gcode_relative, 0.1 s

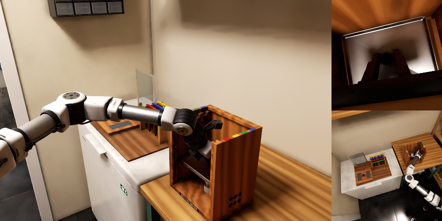R 848 -310 977, 49 -23 -84, -40 -92 2, 31. Base. Camera 102 -623 1504, 77 52 -38, 55 -83 -3

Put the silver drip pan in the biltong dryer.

G91 G1 X0.0 Y0.0 Z0.0 A0.0 B0.0 C0.0 S35.8
